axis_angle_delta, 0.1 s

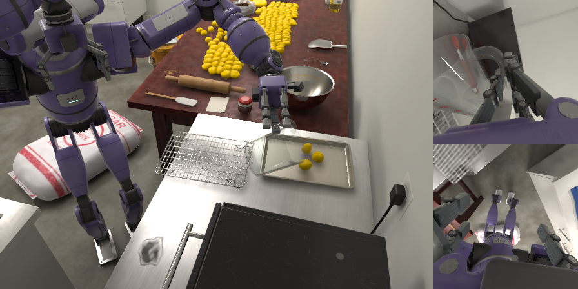R 337 29 334, 0 0 -100, 0 -100 0, 128. L 657 460 233, 85 -51 -12, 8 -11 99, 9. Camera 1201 -24 805, -65 36 -67, 49 87 -1

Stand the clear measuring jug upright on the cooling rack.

right position: 0.0 0.0 0.0
left position: -0.9 -3.6 -0.3; rotation: 0.79 -0.13 -0.59 9.2; gripper: 0.0
